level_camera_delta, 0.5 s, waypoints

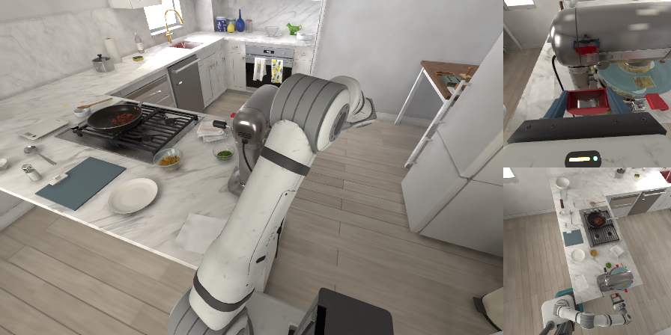R 138 420 628, -77 56 30, 35 -3 94, 70. Base. Head -70 42. Camera 731, 0 67 74, 100 0 0

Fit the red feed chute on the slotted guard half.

R543503636503500500490 B500500500 E501500
